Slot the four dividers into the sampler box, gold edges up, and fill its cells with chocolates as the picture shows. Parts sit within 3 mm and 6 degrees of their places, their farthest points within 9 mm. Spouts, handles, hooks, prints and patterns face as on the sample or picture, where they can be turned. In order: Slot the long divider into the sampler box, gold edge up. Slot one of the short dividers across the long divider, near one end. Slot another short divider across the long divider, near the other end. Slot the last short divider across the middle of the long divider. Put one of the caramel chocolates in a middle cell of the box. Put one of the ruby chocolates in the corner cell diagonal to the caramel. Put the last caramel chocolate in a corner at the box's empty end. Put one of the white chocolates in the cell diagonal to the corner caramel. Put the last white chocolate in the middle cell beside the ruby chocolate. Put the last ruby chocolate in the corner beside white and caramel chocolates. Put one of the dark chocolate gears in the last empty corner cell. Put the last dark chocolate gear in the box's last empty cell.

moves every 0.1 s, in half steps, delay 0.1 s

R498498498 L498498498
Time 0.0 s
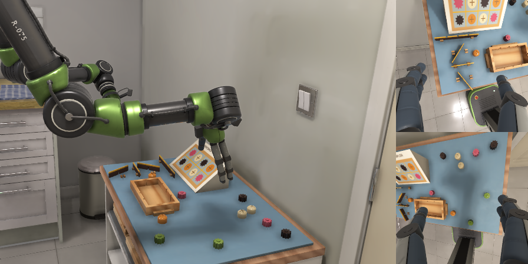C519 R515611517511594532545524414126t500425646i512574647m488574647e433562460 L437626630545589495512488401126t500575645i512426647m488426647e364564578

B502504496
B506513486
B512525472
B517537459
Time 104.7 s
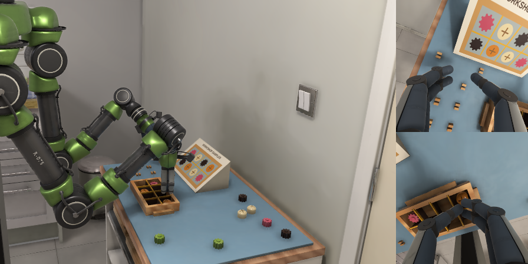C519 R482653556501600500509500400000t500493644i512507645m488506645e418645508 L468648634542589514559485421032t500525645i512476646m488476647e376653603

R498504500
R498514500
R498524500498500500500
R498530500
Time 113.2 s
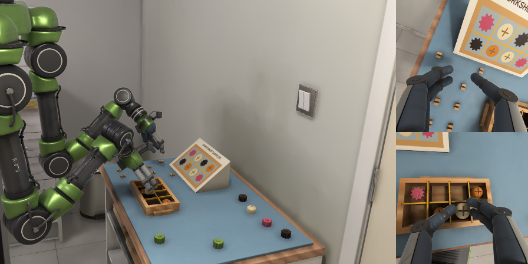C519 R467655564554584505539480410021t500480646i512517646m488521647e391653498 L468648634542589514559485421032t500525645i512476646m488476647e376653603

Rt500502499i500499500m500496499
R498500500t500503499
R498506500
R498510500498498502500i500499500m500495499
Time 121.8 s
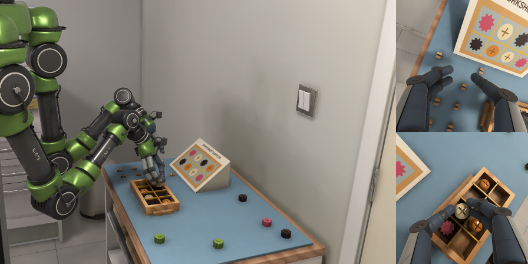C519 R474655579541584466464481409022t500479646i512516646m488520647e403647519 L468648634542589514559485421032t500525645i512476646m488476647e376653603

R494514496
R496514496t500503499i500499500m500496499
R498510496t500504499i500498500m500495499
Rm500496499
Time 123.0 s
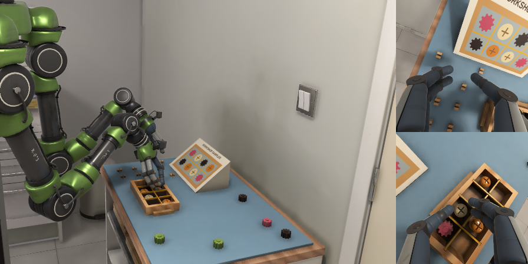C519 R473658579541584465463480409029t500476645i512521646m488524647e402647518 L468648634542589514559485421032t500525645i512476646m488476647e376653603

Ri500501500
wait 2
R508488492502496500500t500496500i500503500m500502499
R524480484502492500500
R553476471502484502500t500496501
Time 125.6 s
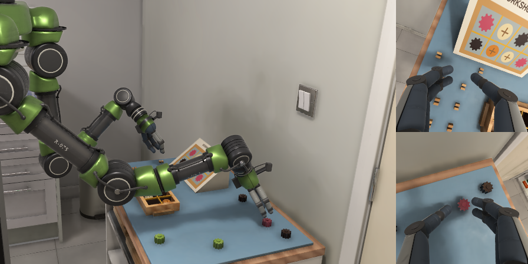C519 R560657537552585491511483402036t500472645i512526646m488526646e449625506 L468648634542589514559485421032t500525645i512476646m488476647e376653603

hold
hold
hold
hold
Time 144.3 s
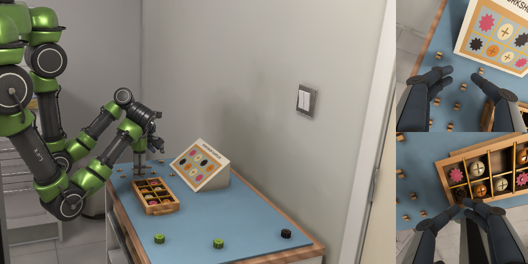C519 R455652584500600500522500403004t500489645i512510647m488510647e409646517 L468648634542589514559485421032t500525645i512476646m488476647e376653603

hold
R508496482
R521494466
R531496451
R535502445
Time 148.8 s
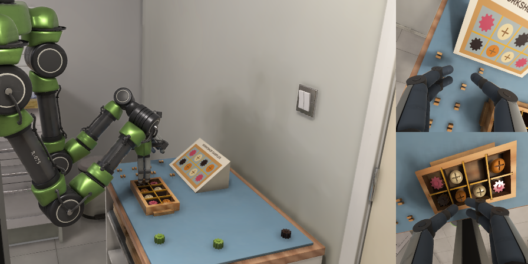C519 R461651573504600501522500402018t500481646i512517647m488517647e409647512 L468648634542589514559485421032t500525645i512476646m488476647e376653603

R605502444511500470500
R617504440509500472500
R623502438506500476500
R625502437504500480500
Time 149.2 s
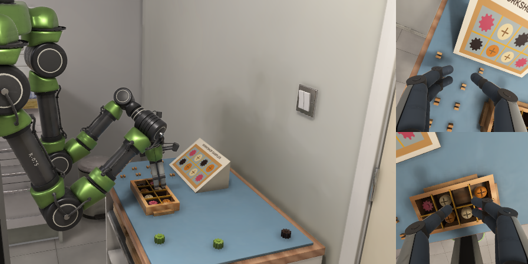C519 R477652566518598507522503402035t500473645i512525647m488526647e411648508 L468648634542589514559485421032t500525645i512476646m488476647e376653603

R627504437502502482500
R627504437500502484500
R627504437498502486500
R627502437496502488500
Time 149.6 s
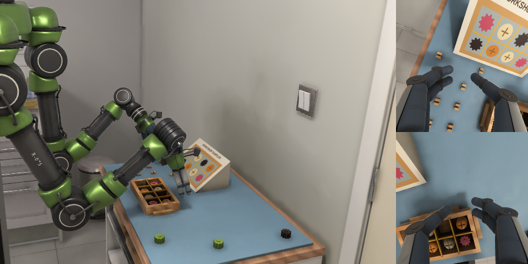C519 R497652556528596509522502402036t500473645i512526647m488526647e418645506 L468648634542589514559485421032t500525645i512476646m488476647e376653603

R625504437494502488500
R625504439494500490500
R625504439494500490500
R627504439494502492500
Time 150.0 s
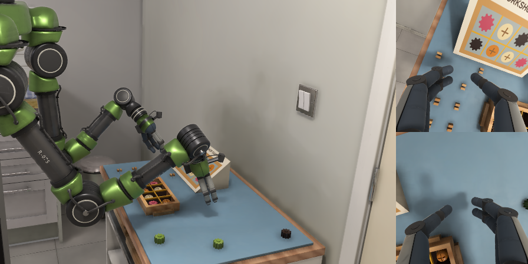C519 R518653546534594506521499402036t500473645i512526647m488526647e429640504 L468648634542589514559485421032t500525645i512476646m488476647e376653603

R627504437492502490500
R627504439492502490500
R625504439492502490500
R625504439492502490500
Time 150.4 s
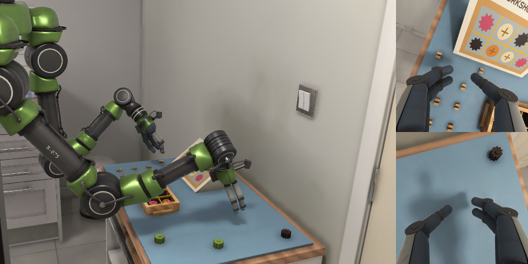C519 R539654537538593503521494402036t500473645i512526647m488526647e442632503 L468648634542589514559485421032t500525645i512476646m488476647e376653603

R621506440492502488500
R613506442492502486500
R599506450492502484500
R585506458492502482500
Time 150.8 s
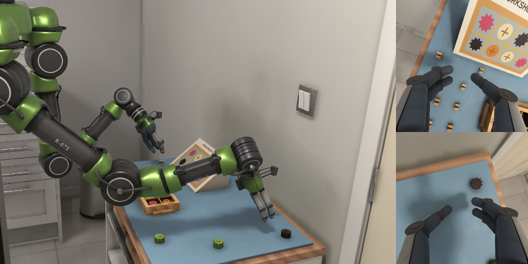C519 R559656527543590498519489402036t500473645i512526647m488526647e455621500 L468648634542589514559485421032t500525645i512476646m488476647e376653603

R567506467492502482500
R549506475494502484500
R528502485
hold
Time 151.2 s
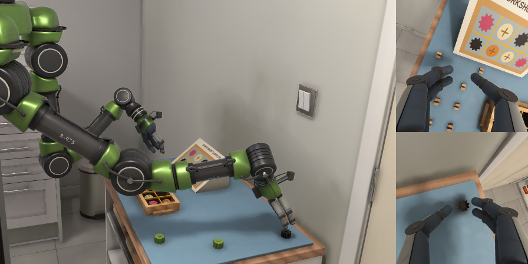C519 R572657521551586494517484403036t500473645i512526647m488526647e461613499 L468648634542589514559485421032t500525645i512476646m488476647e376653603

hold
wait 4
R498496502
hold
hold
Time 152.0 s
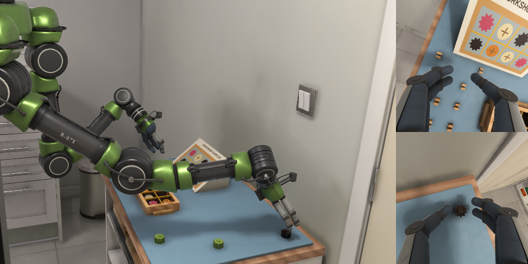C519 R574657520553585494516483403036t500473645i512526647m488526647e461612499 L468648634542589514559485421032t500525645i512476646m488476647e376653603

hold
hold
R498516500500504500500
R496532500500506500500
R496542500500506500500
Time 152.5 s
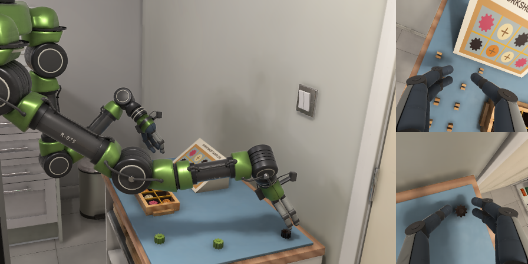C519 R574657521553585494516483403036t500473645i512526647m488526647e461612499 L468648634542589514559485421032t500525645i512476646m488476647e376653603

R496538498t500504500i500495500m500496500
R498526498t500505500m500495500
Rt500505500i500495500m500495500
R498506500t500501500i500499500m500499500
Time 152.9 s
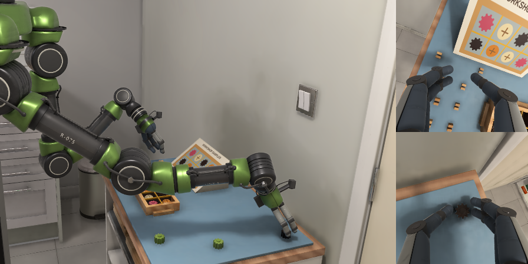C519 R574663521553585492513483402030t500476645i512522647m488523647e461613499 L468648634542589514559485421032t500525645i512476646m488476647e376653603

Rt500505499i500496499m500496499
Rt500510497i500492498m500492498
Rt500515494i500488496m500488496
Rt500512495i500491497m500488496
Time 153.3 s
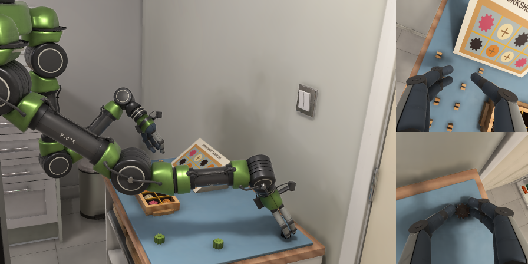C519 R574664521553585492513483402022t500480645i512518646m488521647e461613499 L468648634542589514559485421032t500525645i512476646m488476647e376653603

Rt500510497m500487496
R492488500t500506499i500500501m500488497
R486468504502498500500t500504499m500490497
R462456515504496502500t500503499i500502501
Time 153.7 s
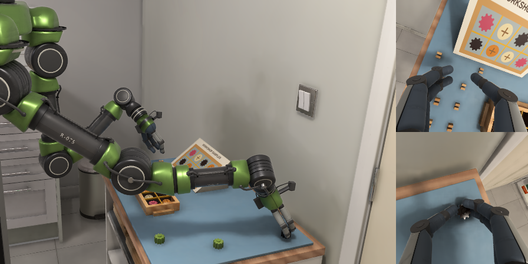C519 R574664521553585492513483402014t500484644i512510643m488521647e461613499 L468648634542589514559485421032t500525645i512476646m488476647e376653603

R431452533506492506500t500501500i500503501m500493498
R399460548506490508500t500500501i500504501m500494498
R379468558508488508500i500504501m500495499
R369476563508490506500i500502501m500494499
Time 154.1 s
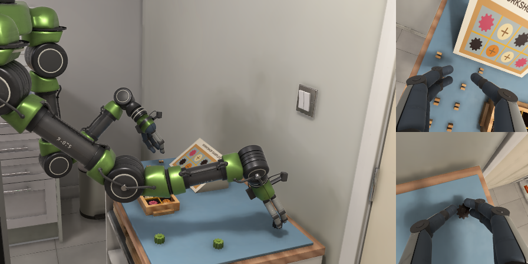C519 R565657525551586496517486402018t500482645i512513645m488521646e455620500 L468648634542589514559485421032t500525645i512476646m488476647e376653603

R365482565506490506500m500495499
R363486567506492506500t500502499i500501500m500496499
R363490567504492504500t500501499i500501500
R363492567504492504500t500501500i500502501m500497500
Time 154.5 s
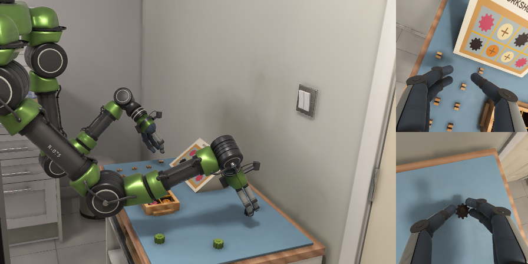C519 R545654535548588502523490403020t500481645i512515646m488520647e442633502 L468648634542589514559485421032t500525645i512476646m488476647e376653603

R363494567504492502500t500501500
R363494567t500503499i500499500m500496499
R363496567502494500500t500502499i500500499
R363498567500494500500m500497499
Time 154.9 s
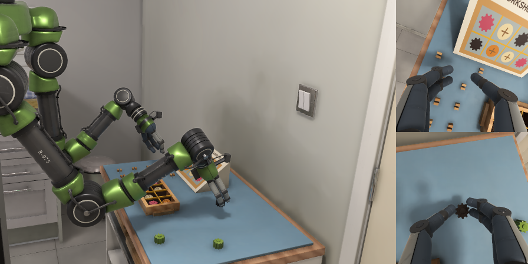C519 R523653546547588506527492404021t500480646i512516646m488520647e427642504 L468648634542589514559485421032t500525645i512476646m488476647e376653603

R363500567496494498500t500501500i500501500
R365502567494494498500t500502500m500496499
R369504563492494496500t500504499i500499500m500495498
R379504560492496494500
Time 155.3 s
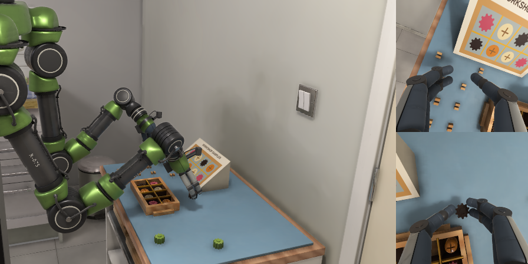C519 R501653557548588506529490405021t500480646i512516646m488520647e413647505 L468648634542589514559485421032t500525645i512476646m488476647e376653603

R393506552490496492500t500503499i500499500m500496499
R413506542490496492500
R431506533490496492500t500502499m500497499
R454506521i500501500
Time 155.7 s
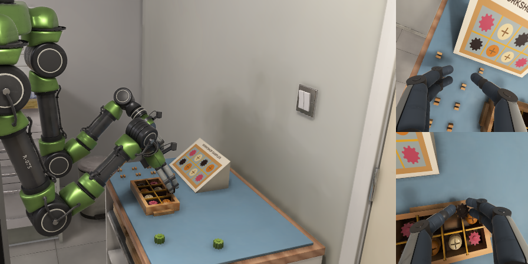C519 R483654566551586502531484406020t500480645i512515646m488520647e402650505 L468648634542589514559485421032t500525645i512476646m488476647e376653603

R474504511t500501500
Rt500502500m500496499
Rt500504499i500499500m500495498
hold
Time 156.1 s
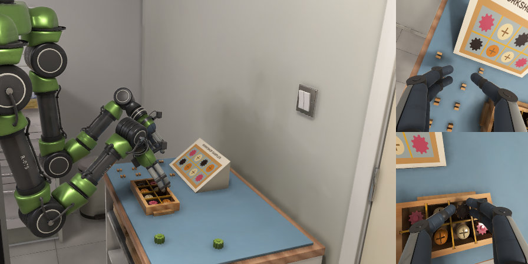C519 R478655568553585500532480407021t500480645i512516646m488520647e399651504 L468648634542589514559485421032t500525645i512476646m488476647e376653603

Rm500495499
Rt500503499m500496499
R496502498500506500500
R496506500500512500500t500502500
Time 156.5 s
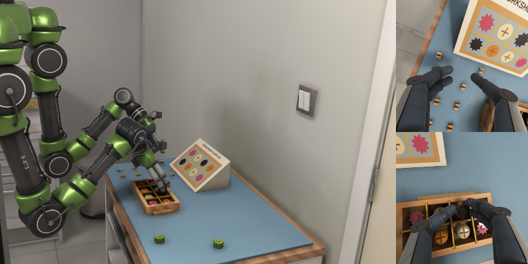C519 R478655568553585501532481407020t500481645i512515646m488520647e399651504 L468648634542589514559485421032t500525645i512476646m488476647e376653603

R496510500500514500500i500501500
R498514500500512500500
Rt500501499m500496499
Rm500497499
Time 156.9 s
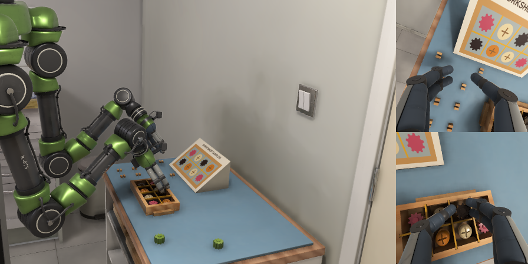C519 R477656569553585497526481405020t500480646i512516646m488520647e398651504 L468648634542589514559485421032t500525645i512476646m488476647e376653603

R498502498t500501500m500499500
Rt500499500m500501500
Rt500498500i500502500m500502500
Rt500497500i500504500m500504500
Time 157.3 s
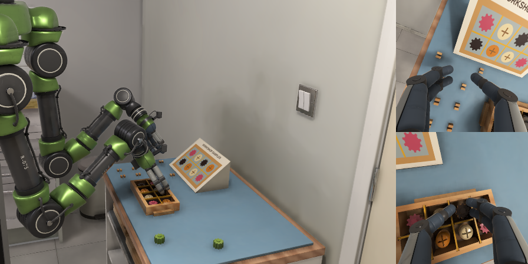C519 R477657568553585496524481405022t500479646i512516646m488521647e398651504 L468648634542589514559485421032t500525645i512476646m488476647e376653603

Rt500496500i500505500m500504500
Ri500505500m500502500
Ri500504501
hold
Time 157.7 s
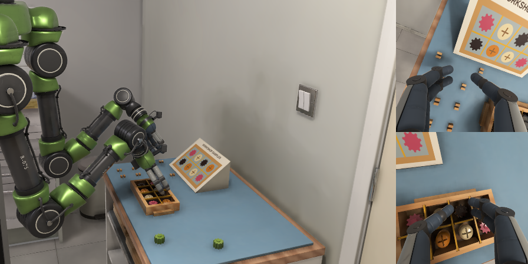C519 R477657568553585496524481405030t500476645i512521646m488524647e398651504 L468648634542589514559485421032t500525645i512476646m488476647e376653603

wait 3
R500500498
hold
hold
R498482494
R494460490t500495500i500504500m500503500
R488436478t500487500i500513500m500512500
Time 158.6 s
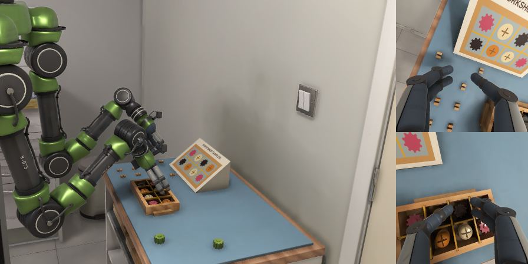C519 R478656568553585496525481405032t500475645i512523647m488525647e398651504 L468648634542589514559485421032t500525645i512476646m488476647e376653603

R481420464t500482500i500519500m500518500
R471416443
R461420429
R458434423
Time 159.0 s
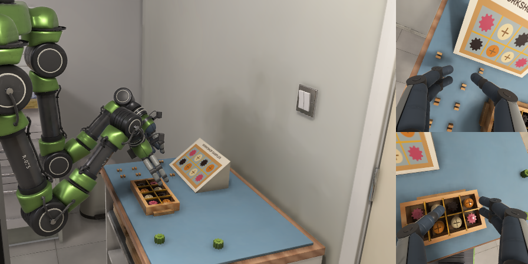C519 R475644562553585497525481405066t500457646i512540647m488541647e400651505 L468648634542589514559485421032t500525645i512476646m488476647e376653603

R460448423
R465464433
R471474443
R481484464
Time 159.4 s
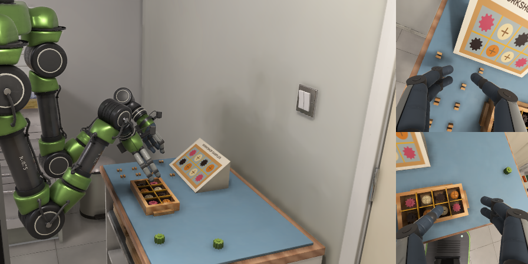C519 R469636551553585497525481405069t500456645i512542647m488543647e399651503 L468648634542589514559485421032t500525645i512476646m488476647e376653603

R488492480
hold
hold
hold
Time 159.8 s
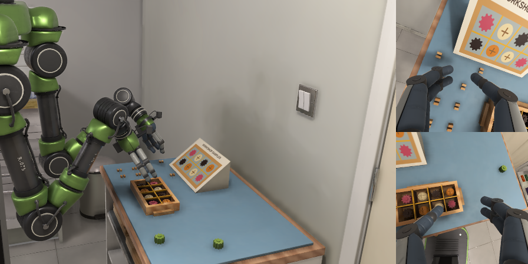C519 R467635547553585497525481405069t500456645i512542647m488543647e398652501 L468648634542589514559485421032t500525645i512476646m488476647e376653603

hold
hold
hold
hold
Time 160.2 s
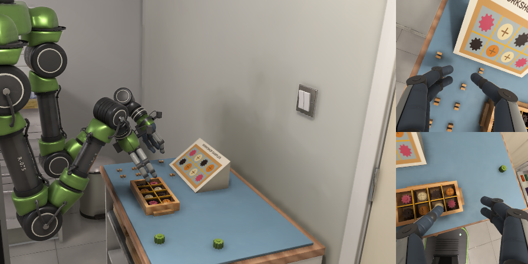C519 R467635547553585496524481405069t500456645i512542647m488543647e398652501 L468648634542589514559485421032t500525645i512476646m488476647e376653603

hold
hold
hold
hold
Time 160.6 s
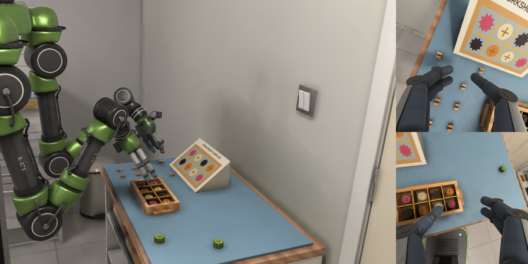C519 R467635547553585496524481405069t500456645i512542647m488543647e398652501 L468648634542589514559485421032t500525645i512476646m488476647e376653603

done
